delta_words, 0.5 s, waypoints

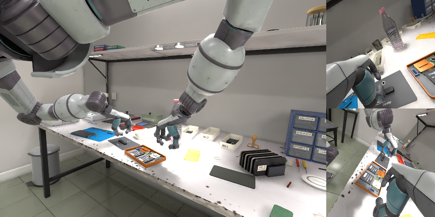R 25 285 693, 1 100 1, -68 0 73, 23, tips 24 25 134, 26 83 136, 8 54 93. L -214 307 901, 12 99 10, -65 16 -74, 5, tips 24 -39 133, 27 -76 135, 9 -54 93. Base. Camera 362, 1 16 99, 100 -4 0

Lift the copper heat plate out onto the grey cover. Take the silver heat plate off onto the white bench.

R left 8 down 8 away 7 tipaway 0 close 10t500510499i500499500m500500500 L right 93 down 8 near 84 tipaway 0 close 2t500499500i500500500m499500500 B500500500
